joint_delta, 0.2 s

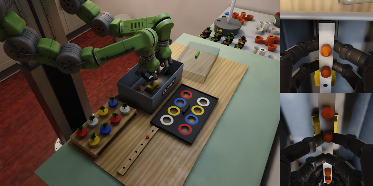R joints -41 12 37 58 150 125 1, 433 188 107, -7 26 -96, -100 0 7, 7, tips 19 -9 143, 18 14 145, -18 3 145, -18 -6 145. L joints 14 -29 71 64 130 134 -65, 431 288 87, 0 0 -100, 100 -1 0, 13, tips 18 14 145, 18 -15 146, -18 -15 145, -18 14 145. Torso joints 803. Base. Camera 857 -464 774, -43 56 -71, 82 58 -3

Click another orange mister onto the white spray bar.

R501491505509500503498493t499531478i500451462m500454456r500547458 L501498502502500501499487t500464476i500549461m500549461r500453463 B500500500
